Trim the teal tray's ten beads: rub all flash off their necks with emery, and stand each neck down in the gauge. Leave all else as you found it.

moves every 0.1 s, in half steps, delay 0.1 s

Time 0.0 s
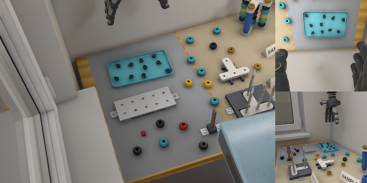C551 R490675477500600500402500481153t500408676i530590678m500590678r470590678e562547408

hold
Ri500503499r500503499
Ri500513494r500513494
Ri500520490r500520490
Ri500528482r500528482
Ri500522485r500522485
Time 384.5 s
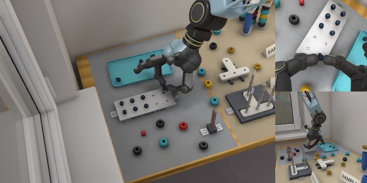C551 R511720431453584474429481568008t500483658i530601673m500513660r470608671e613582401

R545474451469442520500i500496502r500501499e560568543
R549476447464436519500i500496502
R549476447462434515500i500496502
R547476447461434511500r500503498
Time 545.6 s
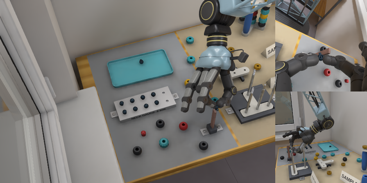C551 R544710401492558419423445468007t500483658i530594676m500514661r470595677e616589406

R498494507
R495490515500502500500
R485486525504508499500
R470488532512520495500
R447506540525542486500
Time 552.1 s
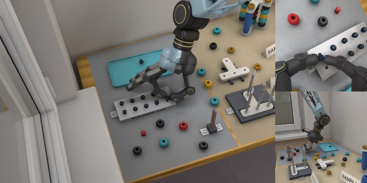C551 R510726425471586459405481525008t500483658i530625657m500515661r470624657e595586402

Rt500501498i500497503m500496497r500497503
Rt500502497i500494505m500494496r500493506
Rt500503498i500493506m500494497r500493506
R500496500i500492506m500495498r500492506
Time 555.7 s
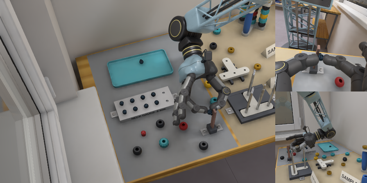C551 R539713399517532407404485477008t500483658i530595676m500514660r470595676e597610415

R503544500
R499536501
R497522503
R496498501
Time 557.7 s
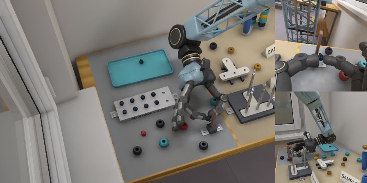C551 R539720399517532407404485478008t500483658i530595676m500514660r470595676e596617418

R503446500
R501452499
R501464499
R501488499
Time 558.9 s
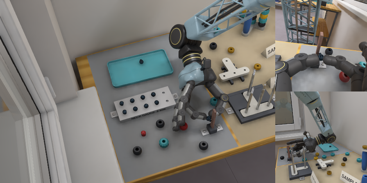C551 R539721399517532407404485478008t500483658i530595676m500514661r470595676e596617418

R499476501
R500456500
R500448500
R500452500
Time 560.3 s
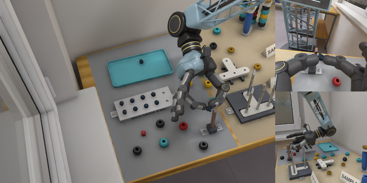C551 R538708400517533407404485478008t500483658i530595676m500514661r470595676e597608415

R501502513506498513500
R510502508513496523500
R515500502518496529500
R514500504518498532500
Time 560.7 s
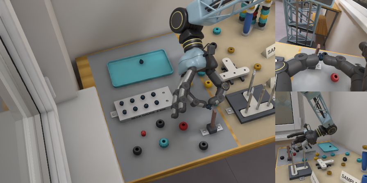C551 R539709402513542410407473474008t500483658i530595676m500514661r470595676e602605414

R514500504517500533500
R515500505515500535500
R517500504515502535500
R515500502514504533500
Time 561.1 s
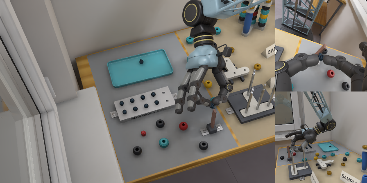C551 R542710403503553415415456470008t500483658i530595676m500514661r470595676e611600412

R514500495510504526500
R513502488506502516500
R506500489502500509500
hold
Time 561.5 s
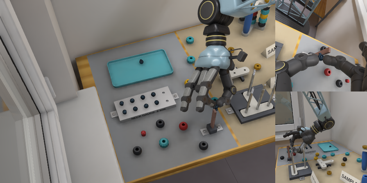C551 R544710402493558419423445468008t500483658i530595676m500514661r470595676e623596409

hold
R498494507
R495490515501504499500
R486486523506514497500t500509495m500486493r500499500
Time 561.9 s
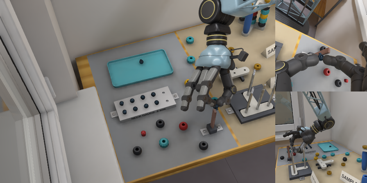C551 R544709403491558419423444468008t500483658i530595676m500514661r470595676e624595408

R477484529513528496500t500508495m500487493
R469496528523546493500
R460512525530562489500
R455520522535570485500
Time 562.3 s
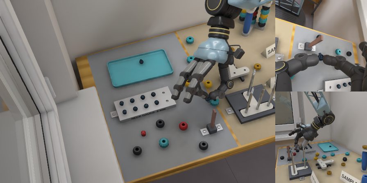C551 R538708408476568431415451482008t500483658i530595676m500514661r470594676e626589404

R454522523536572481500m500488493
R451522523537572478500
R456520520531564478500
R464514517522548480500e437448454
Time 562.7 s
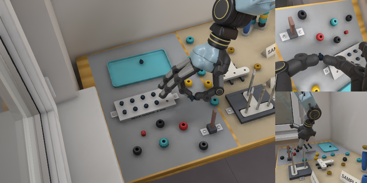C551 R527714415461587470409466522008t500483658i530595676m500514661r470594676e617568389

R471512513516538482500e444466467
R474512513515534484500e439472469
R473512511516534482500e428472465
R471512510516532482500e418476463
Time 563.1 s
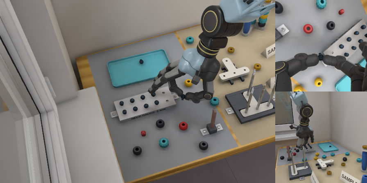C551 R521717418467594490414474543008t500483658i530595676m500514661r470594676e604563383

R474510510512530484500e415480463
R477510510509528483500e415486466
R477508510508526482500e415490466
R477510510508526482500e415496466
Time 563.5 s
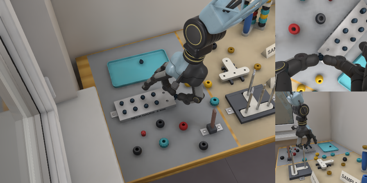C551 R516719421478597502422481559008t500483658i530595676m500514661r470594676e587560376

R477510510509526483500e415500466
R477514510509524483500e415506469
R477522510507522483500e415514474
R483524508504516486500e429518481
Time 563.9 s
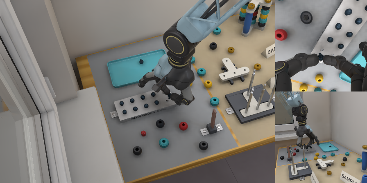C551 R511722423490599510432486572008t500483658i530595676m500514661r470594676e570561371

R493514504503508492500
hold
hold
R500500500500500500500
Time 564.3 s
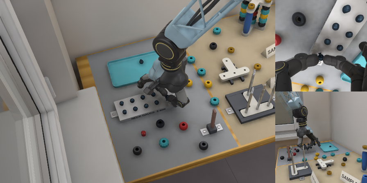C551 R510724424494599511434488574008t500483658i530595676m500514661r470594676e565563369

hold
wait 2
Re514502512
Re523504520
Re524504521
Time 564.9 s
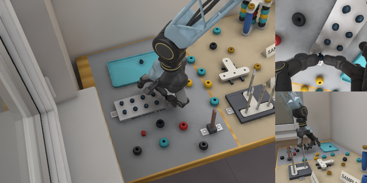C551 R510724423494599511434488574008t500483658i530595676m500514661r470594676e566563370

Re523504520
Re523504520
R501502501
R501506501
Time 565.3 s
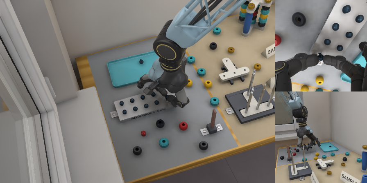C551 R510724424494599511434488574008t500483658i530595676m500514661r470594676e571564374

R501510499501500499500e494506503
R501510499506502495500e478502490
R499506499509502489500e459500475
R496502498512502486500
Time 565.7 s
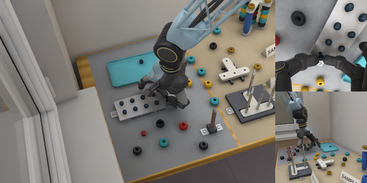C551 R511726424496599513435488575008t500483658i530595676m500514661r470594676e569564374

R497500497514502485500
R499500499514502485500
R497500497514502485500
R497502497514502485500
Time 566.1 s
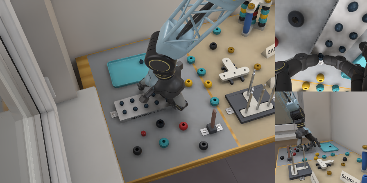C551 R510726423507597522434488574008t500483658i530595676m500514661r470594676e555565365

R497502497515502484500
R497502497515502484500
R496502496515502484500
R496502496515502484500e453518475
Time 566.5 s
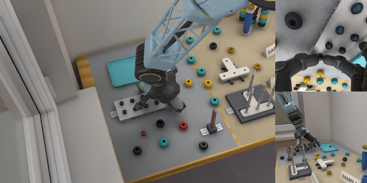C551 R510726423518593532434487574008t500483658i530595676m500514661r470594676e544567356

R497502497514502485500e467516487
R500502500508502490500
hold
R501502499
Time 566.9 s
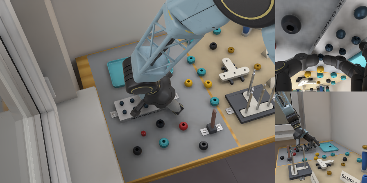C551 R509727423526589538434487574008t500483658i530595676m500514661r470594676e540569355

hold
hold
hold
Rt500505498m500492496
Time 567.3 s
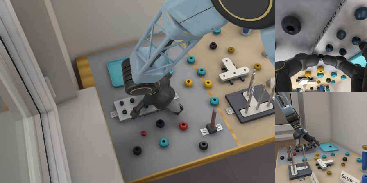C551 R509727423526589538434487574008t500483658i530595676m500514661r470594676e540569355

Rt500501499m500498499
Rt500499500m500501500
hold
Rt500498500m500502500
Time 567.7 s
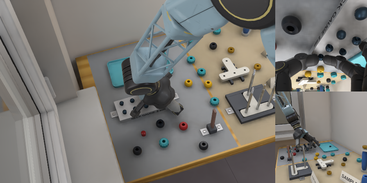C551 R509727423526589538434488574008t500483658i530595676m500514660r470594676e540569355

Rt500498500
Rt500497500i500509496m500503500r500509496
Rt500498500i500519490r500519490
Ri500520489r500520489
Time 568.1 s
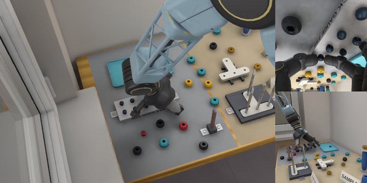C551 R510727423526589538434488574013t500481658i530599674m500517661r470598675e540569355

Ri500517488r500518488
Ri500512490r500513490
Ri500509492r500510492
R500496500m500500499
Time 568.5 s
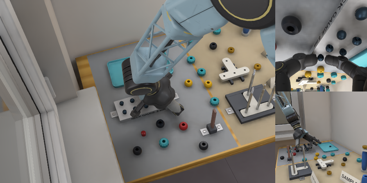C551 R509727423526589538434488574015t500480658i530619661m500518661r470620661e540569355

R500486500i500504497
R500478500r500501499
R500478500
R500482500
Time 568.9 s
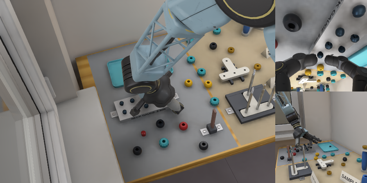C551 R509724423526589538434487574015t500480658i530625657m500518660r470624658e542567354

R500488500
Rr500502498
hold
hold
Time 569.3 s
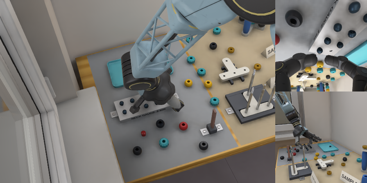C551 R509722423526589538434488574015t500480658i530625657m500518660r470623659e542566353

hold
R497494511500514503500
R490488525498530507500
R481490544497550511500
R476494557495568515500
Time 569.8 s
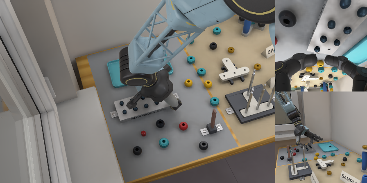C551 R508720425528589535443486581015t500480658i530625657m500518660r470623659e543567355

R473498565496578520500e502546565
R472498568499582520500e502548562
R472500568502584520500
R471502566506584519500
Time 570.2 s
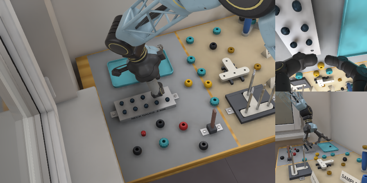C551 R502720439530594514504484599015t500480658i530625657m500518660r470623659e542579371

R472506568510582518500
R474510567513582518500
R474514567516582515500
R474516564518580511500
